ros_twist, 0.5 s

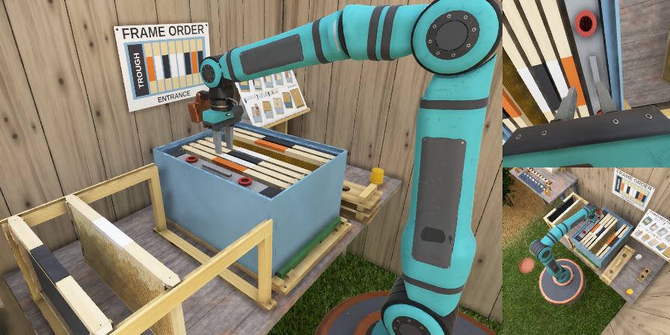R 660 -56 349, 0 -1 -100, 14 99 -1, 36. Base. Camera 95 644 716, 50 -75 -44, -83 -55 -1

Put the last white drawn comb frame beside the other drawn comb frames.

twist: {linear: {x: 0.020, y: 0.235, z: -0.007}, angular: {x: 0.00, y: 0.00, z: 0.00}}
gripper: {position: 0.036}
cmd_vel: {linear: {x: 0.000, y: 0.000}, angular: {z: 0.000}}
